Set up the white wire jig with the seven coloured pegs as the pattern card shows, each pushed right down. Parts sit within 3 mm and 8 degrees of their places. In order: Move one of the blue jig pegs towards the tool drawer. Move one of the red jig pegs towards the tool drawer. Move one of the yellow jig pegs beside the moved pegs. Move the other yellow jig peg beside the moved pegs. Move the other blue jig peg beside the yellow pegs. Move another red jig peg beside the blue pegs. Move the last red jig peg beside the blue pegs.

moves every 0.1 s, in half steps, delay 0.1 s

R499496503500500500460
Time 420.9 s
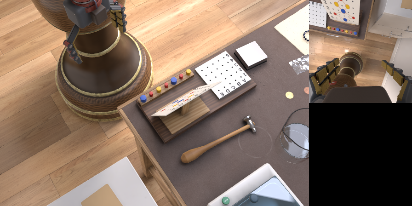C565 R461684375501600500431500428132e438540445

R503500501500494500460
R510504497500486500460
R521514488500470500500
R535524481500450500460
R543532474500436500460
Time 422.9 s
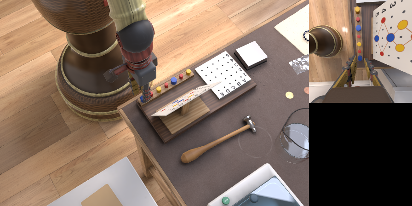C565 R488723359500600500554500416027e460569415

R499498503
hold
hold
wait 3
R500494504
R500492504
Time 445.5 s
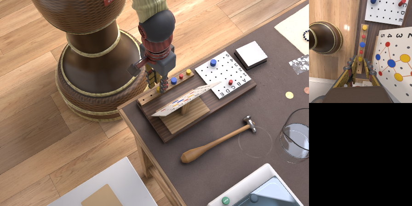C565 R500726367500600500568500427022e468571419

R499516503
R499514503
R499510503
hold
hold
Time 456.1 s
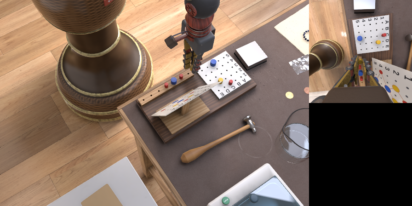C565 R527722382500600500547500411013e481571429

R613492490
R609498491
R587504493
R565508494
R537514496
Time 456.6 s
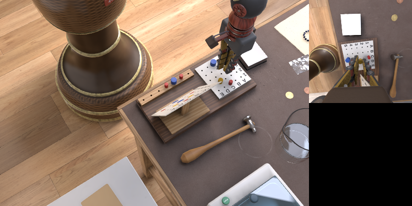C565 R553722381499600500547501412013e493579430

R517518498
R503518501
R500512500
R497504499
hold
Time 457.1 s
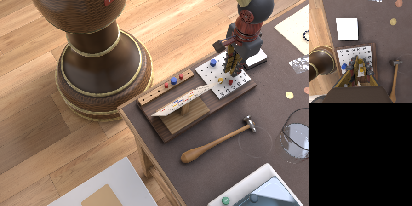C565 R557726380500600500547500412013e497585429

hold
R498496501
hold
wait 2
R498498501
R499502503
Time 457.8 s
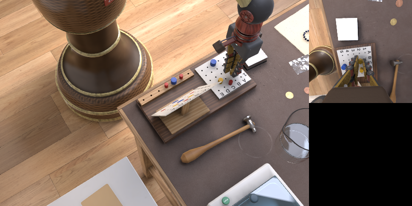C565 R557726381500600500547500412013e497585429

R499504503
R496508502
R497508499
R498510501
R498508501
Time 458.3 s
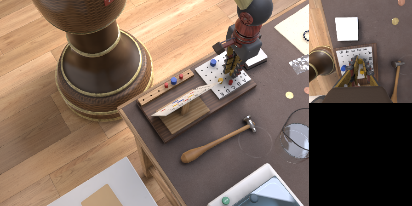C565 R557729381500600500547500412013e498586429

R498506501
hold
hold
R497500499500500500510
R497500499500500500506
hold
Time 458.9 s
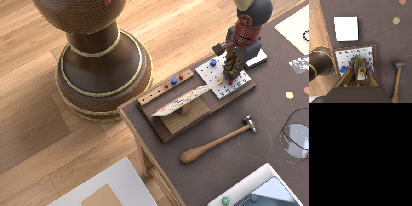C565 R557730381499600500547500412013e499588428

hold
hold
hold
R496488502
R495474503
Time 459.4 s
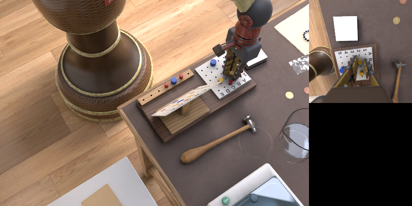C565 R557730381499600500547500412019e498587428

R480464502499500498507
R456460499499498498500
R426470497500496500500
R402482497
R391496496503496501500
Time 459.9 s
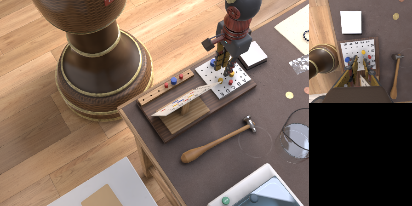C565 R545723380500600499548499412021e490578429

R388498491502494499500
R390498487501492502500
R394498485501494502500
R407498485501494502500
R423498485
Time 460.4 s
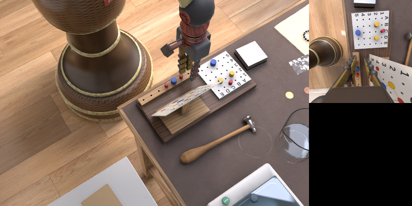C565 R519724377501600500553500415026e477571425

R447500490
R470504496498498501500
R488504500
R496502502
hold
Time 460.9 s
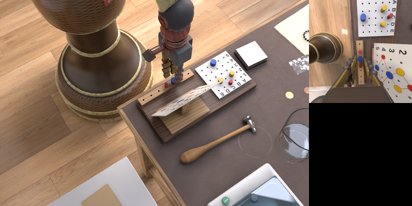C565 R511725375500600500554499416026e473571424

hold
Re511504487
hold
hold
hold
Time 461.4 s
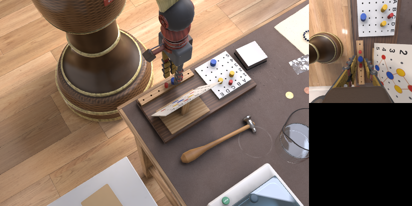C565 R511725375500600500554500416026e474570423

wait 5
R500502500
R500508500
R499516503
R499518503
R499514503
